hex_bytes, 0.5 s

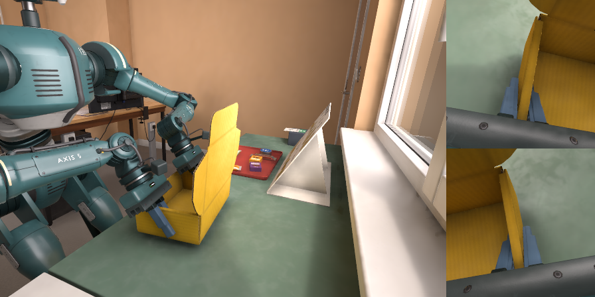R -105 341 476, 55 82 -16, -30 1 -95, 9. L -40 340 697, 55 82 -17, -30 0 -95, 9. Base. Camera 380, 1 30 95, 100 -3 0

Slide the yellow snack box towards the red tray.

800800800800800800FFF800800800800800800FFF8A9B9D773
